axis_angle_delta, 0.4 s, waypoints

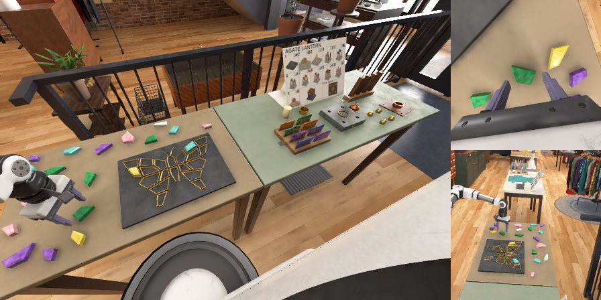R 616 323 43, 0 -1 -100, -92 39 -1, 67. Base. Camera 241 -31 574, 59 -26 -76, -40 -92 0

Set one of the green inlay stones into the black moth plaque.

position: 0.0 -0.3 -2.3; rotation: 0.32 0.61 -0.73 0.8
